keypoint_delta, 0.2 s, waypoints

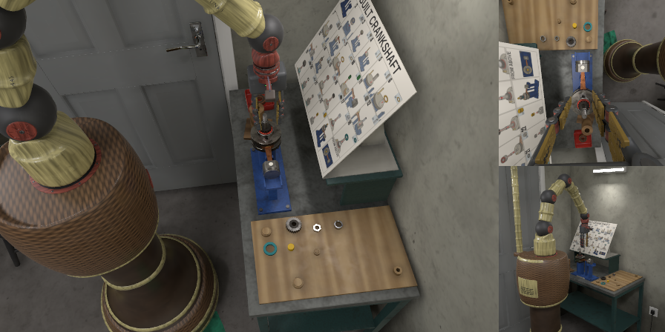R -3 786 707, 0 100 0, -99 0 -11, 45. Base. Camera 1096, -6 82 57, 100 7 0

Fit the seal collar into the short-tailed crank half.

R519505449 B500500500
